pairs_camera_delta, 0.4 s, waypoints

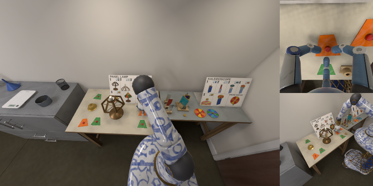R 27 179 916, 0 66 75, 85 39 -36, 29, tips 0 -22 132, 20 11 133, -20 11 133. Base. Camera 833, 0 -66 -75

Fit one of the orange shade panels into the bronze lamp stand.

position x=+3 y=+18 z=+15 rotation rx=+0.2 ry=+0.2 rz=+0.0 grip=+1 thumb thumb_x=+0 thumb_y=+0 thumb_z=+0 index index_x=+0 index_y=+0 index_z=+0 middle middle_x=+0 middle_y=+0 middle_z=+0
